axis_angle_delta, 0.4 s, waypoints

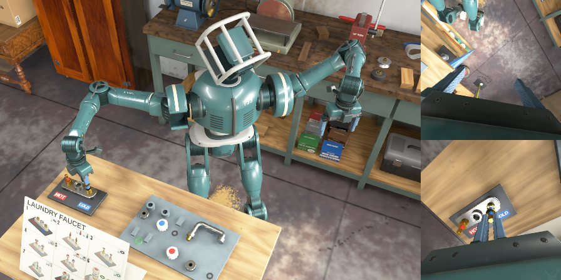R 207 -610 114, -1 0 -100, 82 58 -1, 11. L 310 354 325, 0 0 -100, 0 100 0, 110. Base. Camera 1277 -284 1384, -68 12 -72, 17 98 -1

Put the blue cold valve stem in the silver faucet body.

right position: 0.0 0.0 -0.9; gripper: 0.0
left position: 0.0 0.0 0.0
base: 0.0 0.0 0.0
